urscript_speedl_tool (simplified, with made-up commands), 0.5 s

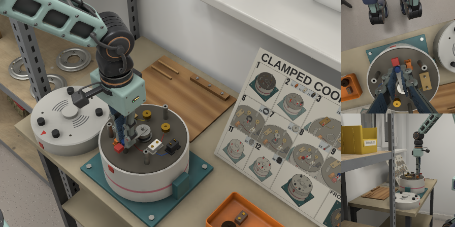R -114 848 676, 0 100 0, -73 0 68, 13. Base. Camera 1754, -1 75 66, 100 2 0

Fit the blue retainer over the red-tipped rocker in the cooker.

speedl(in_tool([0.001, 0.000, 0.022, 0.00, 0.00, 0.00]), a=5)
rq_move(255)
set_base([0.000, 0.000, 0.000])
